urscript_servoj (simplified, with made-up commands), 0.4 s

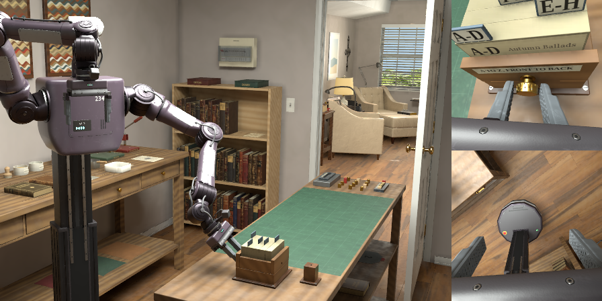R joints 156 21 -124 101 -77 57 157, 429 -111 1416, 0 0 -100, 0 -100 0, 110. L joints 43 53 -86 85 -18 -63 113, 522 391 908, 49 52 -70, 49 -83 -28, 33. Torso joints 928. Base. Camera 2050 -682 1650, -82 54 -19, 55 84 1
right: servoj([2.7159, 0.3721, -2.1683, 1.7593, -1.3497, 0.9979, 2.7382])
right: rq_move(0)
left: servoj([0.7518, 0.9290, -1.5083, 1.4882, -0.3210, -1.1031, 1.9733])
left: rq_move(178)
set_torso([0.928])
set_base([0.000, 0.000, 0.0000])

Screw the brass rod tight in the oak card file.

right: servoj([2.7147, 0.3706, -2.1716, 1.7557, -1.3497, 0.9980, 2.7344])
left: servoj([0.5578, 1.1444, -1.5601, 1.4877, 0.3815, -0.3195, 2.2189])
